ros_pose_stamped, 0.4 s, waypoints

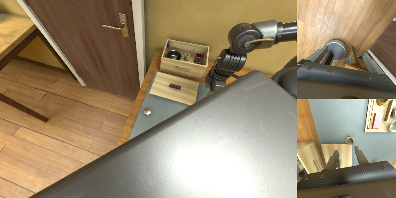R 264 -465 160, 0 0 -100, -80 60 0, 50. L 411 371 318, 0 0 -100, 84 -54 0, 110. Base. Head -30 62. Camera 105 -32 738, 41 -23 -88, -50 -87 0
right_pose: {position: {x: 0.2645, y: -0.4654, z: 0.1601}, orientation: {x: -0.449, y: 0.894, z: -0.002, w: 0.001}}
right_gripper: {position: 0.0495}
left_pose: {position: {x: 0.4106, y: 0.3707, z: 0.3182}, orientation: {x: 0.878, y: 0.479, z: 0.000, w: 0.000}}
left_gripper: {position: 0.1100}
base: {forward: 0.0000, left: 0.0000, turn_left: 0.000}
head: {pan: -0.522, tilt: 1.083}

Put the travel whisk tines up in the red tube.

right_pose: {position: {x: 0.2487, y: -0.4633, z: 0.1302}, orientation: {x: -0.449, y: 0.894, z: 0.000, w: -0.001}}
left_pose: {position: {x: 0.4112, y: 0.3708, z: 0.3179}, orientation: {x: 0.879, y: 0.476, z: 0.001, w: -0.001}}
head: {pan: -0.516, tilt: 1.081}
